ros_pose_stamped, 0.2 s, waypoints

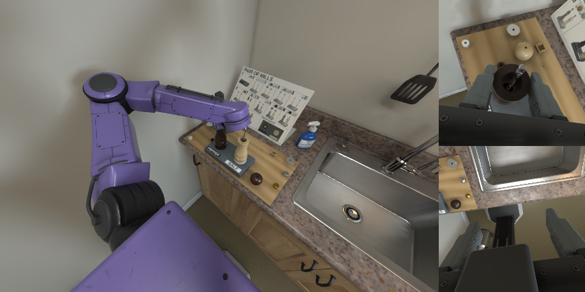R 553 -199 487, 0 0 -100, 0 -100 0, 94. L 484 370 188, 36 59 -72, 85 -53 0, 49. Base. Head 41 49. Camera 109 52 603, 50 43 -75, 66 -75 0
right_pose: {position: {x: 0.5526, y: -0.1992, z: 0.4867}, orientation: {x: 1.000, y: 0.000, z: 0.001, w: 0.000}}
right_gripper: {position: 0.0940}
left_pose: {position: {x: 0.4843, y: 0.3699, z: 0.1875}, orientation: {x: -0.810, y: -0.451, z: -0.327, w: 0.183}}
left_gripper: {position: 0.0489}
base: {forward: 0.0000, left: 0.0000, turn_left: 0.000}
head: {pan: 0.716, tilt: 0.849}

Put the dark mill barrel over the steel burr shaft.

right_pose: {position: {x: 0.5524, y: -0.1995, z: 0.4866}, orientation: {x: 1.000, y: 0.001, z: 0.001, w: 0.000}}
left_pose: {position: {x: 0.4845, y: 0.3700, z: 0.1754}, orientation: {x: -0.810, y: -0.451, z: -0.327, w: 0.182}}
left_gripper: {position: 0.0391}
